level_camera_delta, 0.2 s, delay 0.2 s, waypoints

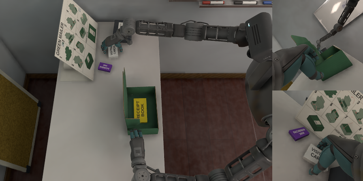R -142 1351 934, 0 100 0, -100 0 -8, 83, tips 15 -2 125, 21 96 125, 4 96 125, -13 97 122. L 6 1274 370, -9 77 63, 7 64 -77, 49, tips 15 -15 124, 21 -79 125, 4 -79 125, -13 -80 122. Base. Camera 2147, 0 90 44, 100 0 0

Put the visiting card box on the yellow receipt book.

R500500498500500500485t500507500i500490500m500491500r500491500 L499500499500500500499t500500500i500500500m500500499r500500500 B500500500
